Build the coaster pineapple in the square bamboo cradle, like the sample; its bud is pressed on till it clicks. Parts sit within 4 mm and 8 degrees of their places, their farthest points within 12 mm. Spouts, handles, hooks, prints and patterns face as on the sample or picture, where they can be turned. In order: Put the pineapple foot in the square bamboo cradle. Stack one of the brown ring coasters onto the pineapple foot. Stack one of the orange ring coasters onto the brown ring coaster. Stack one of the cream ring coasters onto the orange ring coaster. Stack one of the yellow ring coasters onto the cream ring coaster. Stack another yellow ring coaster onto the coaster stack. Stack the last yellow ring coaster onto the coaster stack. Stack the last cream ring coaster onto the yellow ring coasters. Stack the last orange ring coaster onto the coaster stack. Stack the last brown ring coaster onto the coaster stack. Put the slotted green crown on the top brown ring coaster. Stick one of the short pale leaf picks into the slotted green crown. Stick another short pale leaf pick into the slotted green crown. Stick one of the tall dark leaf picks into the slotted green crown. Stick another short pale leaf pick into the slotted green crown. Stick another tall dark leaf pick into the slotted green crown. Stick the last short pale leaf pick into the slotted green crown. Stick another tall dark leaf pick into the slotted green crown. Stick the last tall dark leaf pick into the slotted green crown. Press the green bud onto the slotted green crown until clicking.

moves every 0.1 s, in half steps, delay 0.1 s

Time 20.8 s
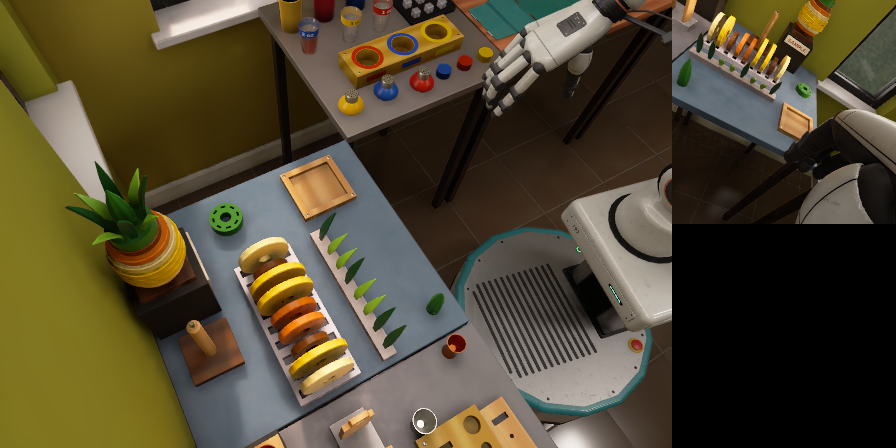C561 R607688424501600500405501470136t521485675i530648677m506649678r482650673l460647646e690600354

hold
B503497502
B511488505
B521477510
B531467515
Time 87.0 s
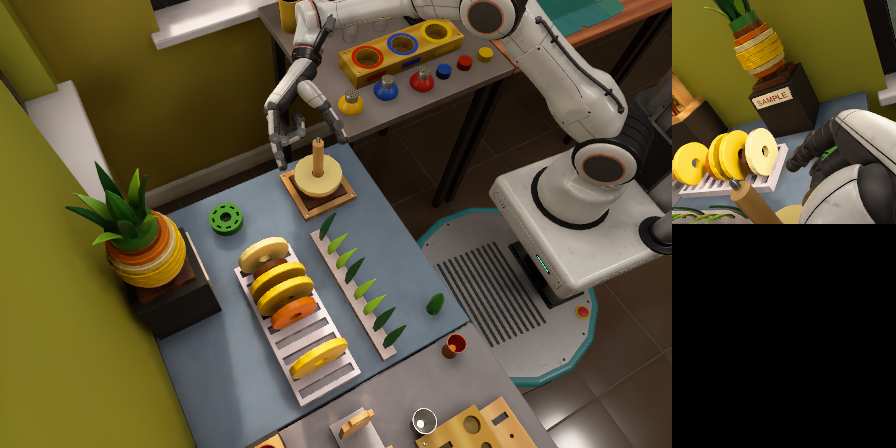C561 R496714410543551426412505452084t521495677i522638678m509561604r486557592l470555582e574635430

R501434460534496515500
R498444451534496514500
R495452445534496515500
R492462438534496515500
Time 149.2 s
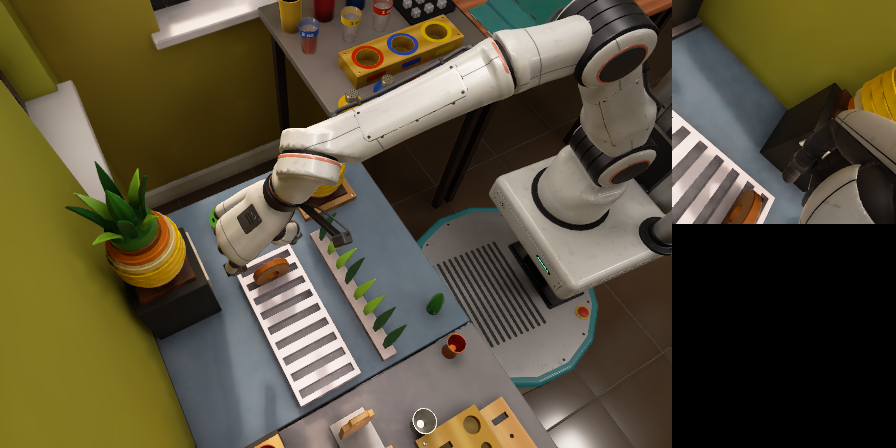C561 R476713348507596527414520452057t521512677i521620678m509561606r486557594l470555584e591611379

R506570497513496510500
R504562499509498505500
R502546500
R502536500502500502500t500501500
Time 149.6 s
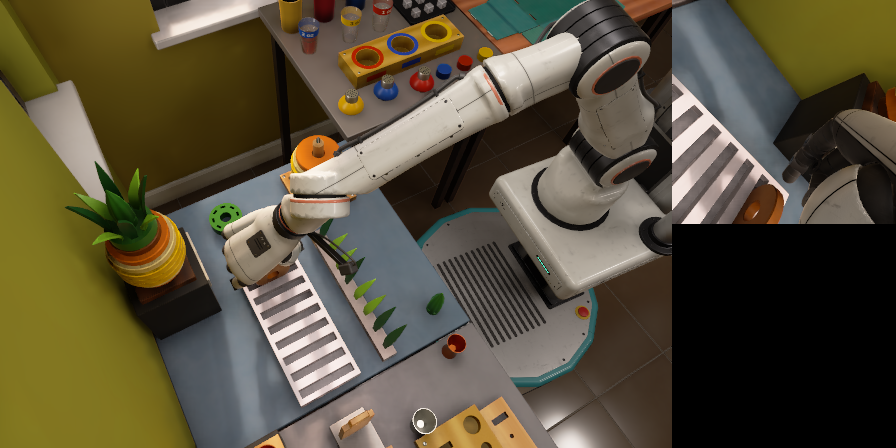C561 R476726348502593536414520452057t521512677i521620678m509561606r486557594l470555584e589614376

R502522502t500507500i500494500
R504512502t500512500i500489500
R502506502i500489500
Rt500505499i500494499m500500499r500500499l500500499
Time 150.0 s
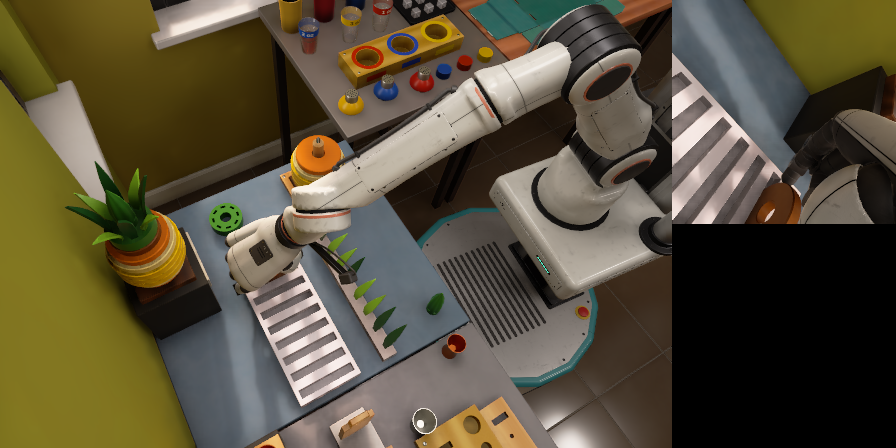C561 R476732348501593537414520453048t521519677i521614678m509561606r486557594l470555584e587615375

Rt502517498i502484498m500500496r500501496l500501497
Rt502531494i503471494m500499495r500500496l501500496
Rt503535493i504468493m500500495r500500496l501501496
Rt503536493i504466493m500500495r500500496l501501496
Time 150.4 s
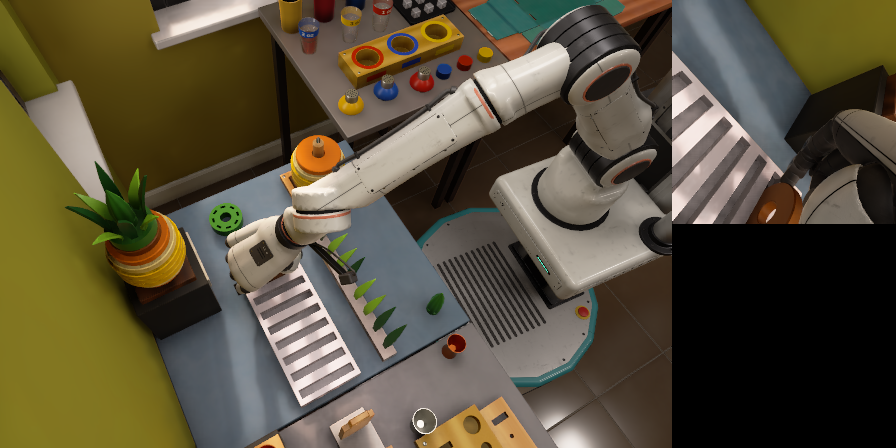C561 R476732348501593537414520453044t521521677i522611678m509561602r486557590l470556582e587615375

Rt503532494i503469494m500500496r500500496l501501497
Rt503529495i502472495m500500496r500501496l500501497
Rt502525496i501476496m500500496r500501496l500501497
R502492500t502522497i502479497m500500496r500501496l500501497
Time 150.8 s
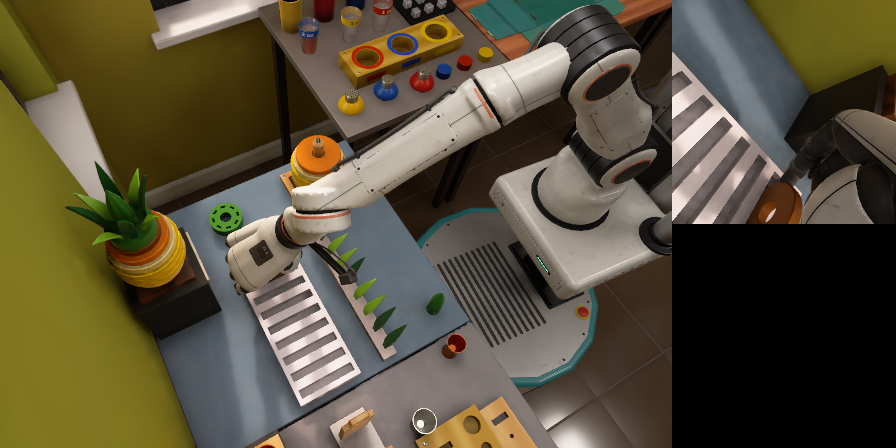C561 R476732348501593537414520453043t521522677i522611678m509561596r486557585l470557577e587615375

R502480500t502521497i502481497m500500496r499501496l500501497
R503460506496500499500t502520498i502481498m500501497r499501497
R504446515490502497500i501482498m500502498r499502498l500501498
R508440529481504492500m500502498
